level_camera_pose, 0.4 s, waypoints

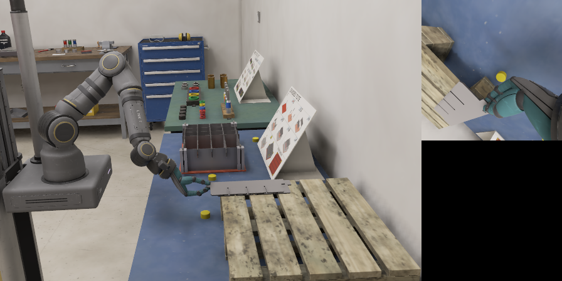R -31 560 1231, 100 1 4, -1 100 0, 0, tips 12 35 105, 19 45 105, 5 45 106. Base. Camera 1444, -1 32 95, 100 3 0
R492640558600501504499600500000t500500500i500500500m500500500 B500500500

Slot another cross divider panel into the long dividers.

R492638560599500511499599511000t502517493i499493497m500491496
